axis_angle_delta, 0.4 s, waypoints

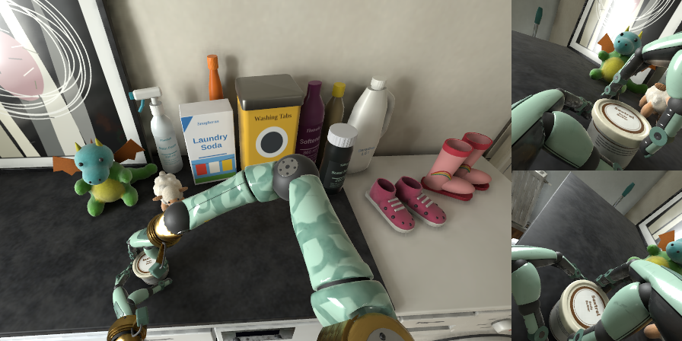R 488 -132 62, 0 8 -100, 94 34 2, 65, tips 12 3 105, 18 82 107, 3 80 105. L 485 -118 26, 32 -88 -34, -94 -34 0, 81, tips 13 10 103, 18 -88 104, 3 -89 105. Camera 115 -67 600, 49 -56 -67, -75 -67 0

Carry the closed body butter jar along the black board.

right position: -1.1 -2.1 4.7; rotation: 0.00 0.00 -1.00 3.0; gripper: 5.1; thumb: 0.2 2.0 -0.1; index: -0.1 -1.0 0.2; middle: 0.0 -0.9 0.0
left position: -2.2 6.3 3.6; rotation: -0.93 -0.06 -0.37 0.1; thumb: 0.0 0.0 0.0; index: 0.0 -0.1 0.0; middle: 0.0 0.0 0.0
